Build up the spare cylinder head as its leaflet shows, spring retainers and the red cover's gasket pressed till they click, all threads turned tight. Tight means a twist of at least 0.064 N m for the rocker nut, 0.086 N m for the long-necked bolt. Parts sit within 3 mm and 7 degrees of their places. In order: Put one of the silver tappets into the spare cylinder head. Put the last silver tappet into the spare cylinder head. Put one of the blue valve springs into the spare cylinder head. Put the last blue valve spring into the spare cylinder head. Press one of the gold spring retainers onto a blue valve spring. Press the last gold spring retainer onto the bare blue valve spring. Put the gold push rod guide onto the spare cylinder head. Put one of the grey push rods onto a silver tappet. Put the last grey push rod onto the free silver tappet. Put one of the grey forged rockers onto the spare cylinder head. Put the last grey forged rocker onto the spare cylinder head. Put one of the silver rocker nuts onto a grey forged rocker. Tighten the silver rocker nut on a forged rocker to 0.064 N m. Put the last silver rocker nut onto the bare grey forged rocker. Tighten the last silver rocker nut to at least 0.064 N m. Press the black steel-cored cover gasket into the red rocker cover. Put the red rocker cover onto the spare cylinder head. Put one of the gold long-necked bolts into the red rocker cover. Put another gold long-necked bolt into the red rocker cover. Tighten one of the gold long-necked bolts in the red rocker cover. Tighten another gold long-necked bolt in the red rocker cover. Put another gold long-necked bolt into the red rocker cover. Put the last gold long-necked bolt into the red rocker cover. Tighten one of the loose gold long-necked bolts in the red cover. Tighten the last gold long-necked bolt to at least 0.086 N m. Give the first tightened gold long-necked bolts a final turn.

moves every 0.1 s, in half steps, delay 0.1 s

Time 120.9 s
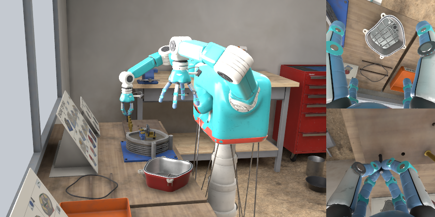C515 R451641748500600500437500423004t500492624i510500624m500510624r490500623e508558780 L519579583500600500597500475126t500573623i573500623m500427623r427500623e557534522

Rt500500499m500499499r506500500
Rt500506497i495500497m500492496r505500497
Rt500510494i489500493m500485492r510500493
Rt500514492i483500489m500480489r516500489
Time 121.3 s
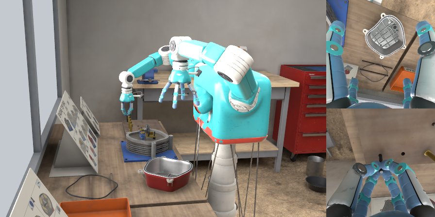C515 R451641748500600500437500423002t500493624i508500623m500509624r492500623e508558780 L519579583500600500597500475126t500573623i573500623m500427623r427500623e557534522

R501494501t500514492i483500489m500480488r516500489
R500476500r516500490
R501456496t500513493
R510446482e507476499
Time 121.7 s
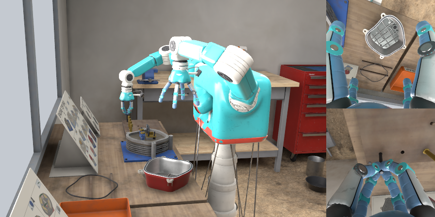C515 R451636748500600500437500423001t500494624i508500623m500509624r493500623e509557781 L519579583500600500597500475126t500573623i573500623m500427623r427500623e557534522

R519448459
R531458434
R540470414501502499500
R543476406
